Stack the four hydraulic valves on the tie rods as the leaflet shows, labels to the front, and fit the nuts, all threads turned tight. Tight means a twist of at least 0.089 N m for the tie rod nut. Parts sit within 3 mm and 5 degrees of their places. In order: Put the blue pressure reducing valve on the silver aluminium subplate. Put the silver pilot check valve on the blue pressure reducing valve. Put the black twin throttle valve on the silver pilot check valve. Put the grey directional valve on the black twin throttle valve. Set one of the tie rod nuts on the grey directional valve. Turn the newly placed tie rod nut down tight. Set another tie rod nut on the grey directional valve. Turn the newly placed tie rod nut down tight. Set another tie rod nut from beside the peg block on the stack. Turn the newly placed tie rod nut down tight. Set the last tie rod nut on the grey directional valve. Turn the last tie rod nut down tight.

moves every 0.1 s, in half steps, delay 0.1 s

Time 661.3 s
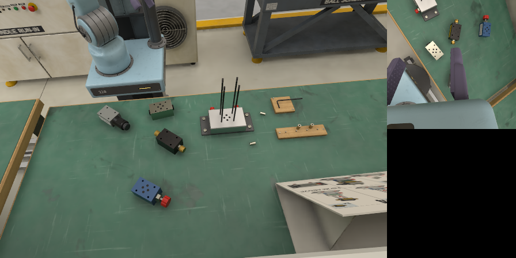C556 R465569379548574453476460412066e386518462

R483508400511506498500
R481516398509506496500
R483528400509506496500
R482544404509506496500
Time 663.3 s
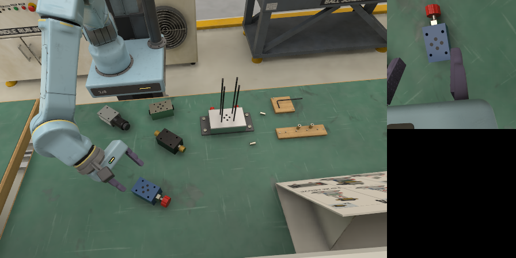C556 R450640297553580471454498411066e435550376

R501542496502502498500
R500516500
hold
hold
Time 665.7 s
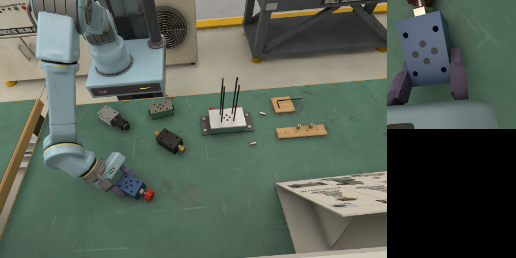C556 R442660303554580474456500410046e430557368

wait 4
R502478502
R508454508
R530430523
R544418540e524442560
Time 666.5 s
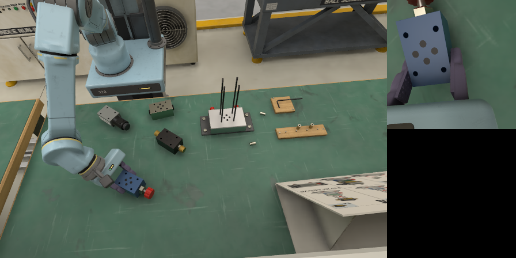C556 R445652305553581474456500410046e432551373

R558420552e528440570
R563428557
R565434557
R565434559
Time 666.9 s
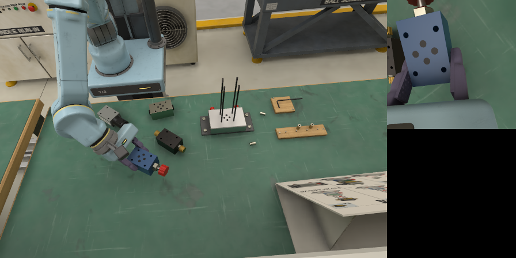C556 R458637317553581473456500410046e438539389

R567432560
R565434557
R563434557
R565434559
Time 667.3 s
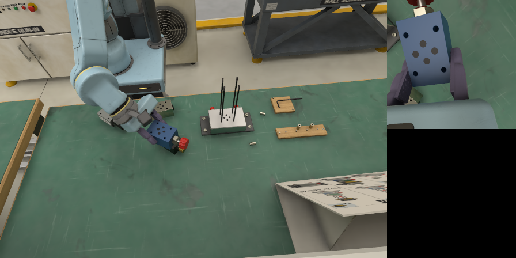C556 R473623329553581473456499410046e439529405

R567434560
R567436560
R567444560
R568452562501498496500
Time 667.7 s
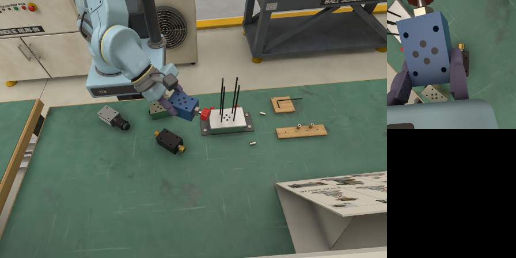C556 R488611342553581473456499410046e438524420

R568462562500484498500
R565470559500470498500
R563480559501464496500
R564486561501462496500
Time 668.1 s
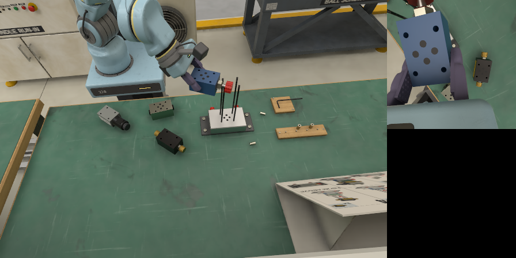C556 R502605355557580484473500404046e438522425

R566490564500462498500
R564492561500464498500
R556492553500468498500
R542492542500476498500
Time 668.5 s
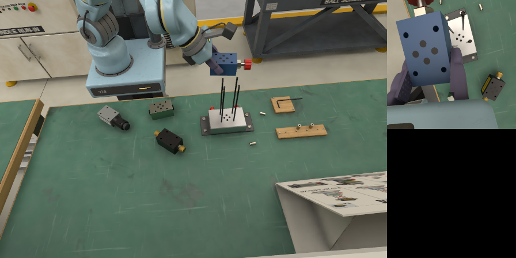C556 R516605368559581499500499400046e442524425

R524494524502486498500
hold
hold
hold
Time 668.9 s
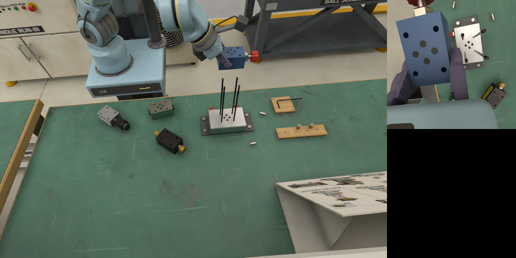C556 R520605371559581503506500400046e443524425

R498496483503500497500
R498496463
R496498444503500497500
R496498442e523520468
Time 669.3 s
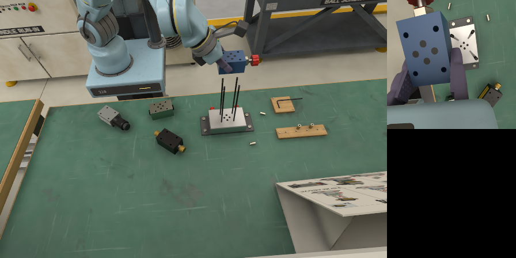C556 R519605362560580504507500400046e446526421

R498506454e522518474
R499512475e512512482
R498510491501500496500e505506489
R498506498e501504494
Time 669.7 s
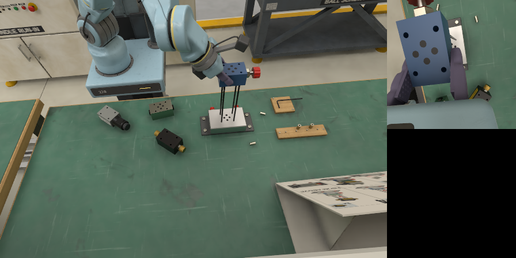C556 R519608357561579504507500400046e449529417

R500504502e499502496
R498502502e499500496
Re498500498
R498496500
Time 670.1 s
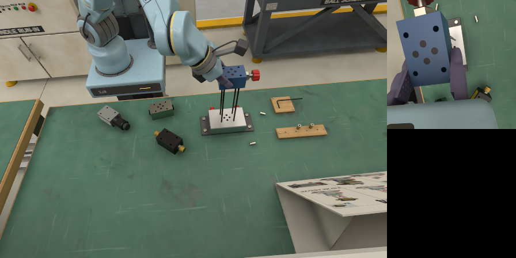C556 R519609357561579504507500400046e450530416

hold
hold
R498514502
R497532503
R500524502
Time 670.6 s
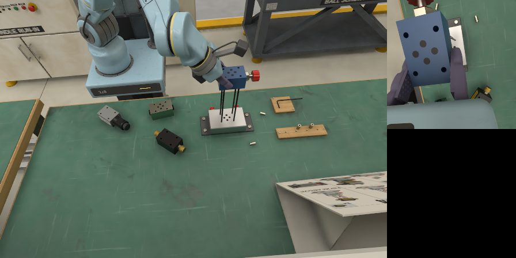C556 R519612357561579504507500400046e451531415

R498504502
hold
hold
hold
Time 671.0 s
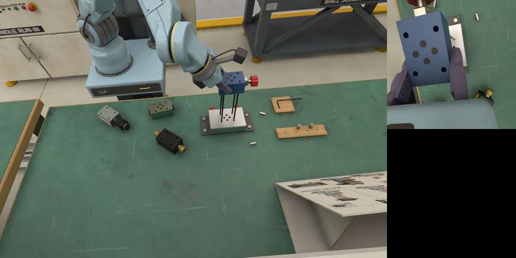C556 R519615358561579504507500400046e451531415

hold
hold
R498492502
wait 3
R498514502502500498500
R498534502
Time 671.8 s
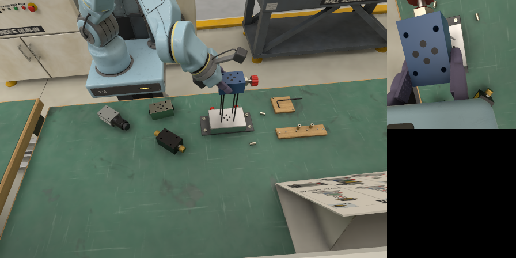C556 R519615358561579504507500400046e452532414

R498548502
R498548502
R498552502
R500554502
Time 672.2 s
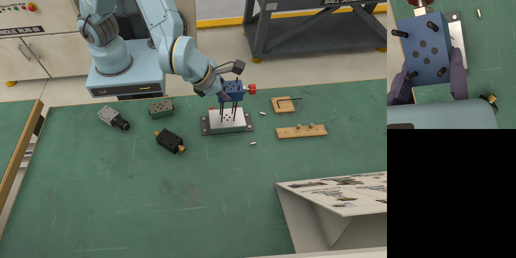C556 R519628358561579504506500400046e455535410

R500552502
R498550502
R498552502
R498552502
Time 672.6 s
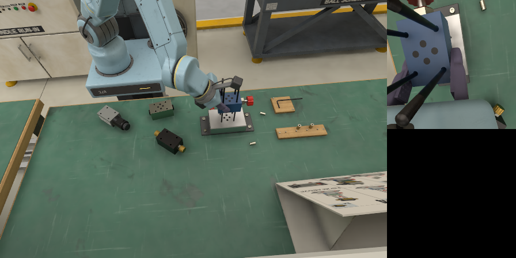C556 R519639358561579504506500400046e459541405

R500542502
R500530502
R498518502
R498512502
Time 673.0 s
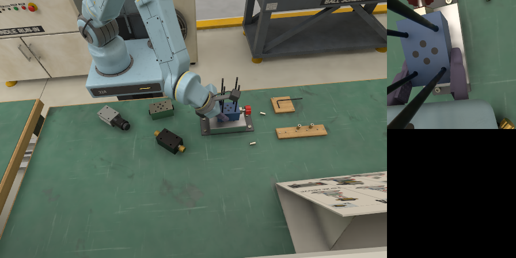C556 R519648358561579504507500400046e462545401

hold
hold
R498496500
hold
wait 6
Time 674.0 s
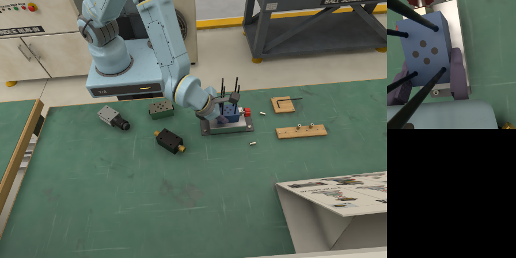C556 R519650358561579504507501400046e462546400

R498496500502500498514
R500500500500500500500
hold
hold
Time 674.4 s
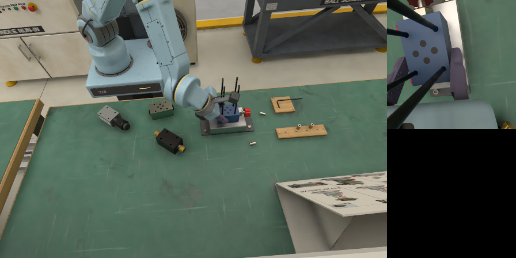C556 R519649358561579504507500400060e462546400

hold
R490494500
R474484496
R452470494
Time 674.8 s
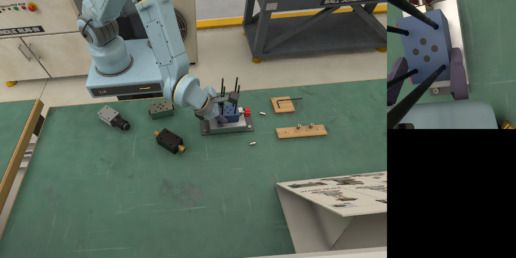C556 R517648357561579504507500400060e460544400

R433460496500500500506
R418462502500498500500
R409474513500494498500
R405488522501490496500
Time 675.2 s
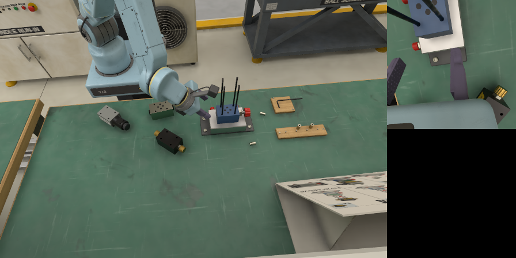C556 R500640358561579505508500400066e449536402

R406500528501488496500
R408510529501488496500
R404512528501490496500
R406514528501490496500
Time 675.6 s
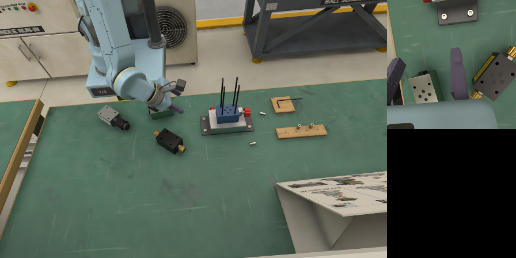C556 R479641364563577511516500401066e437532400

R410516529501490496500
R425524525501492496500
R451530516501492496500
R476526509
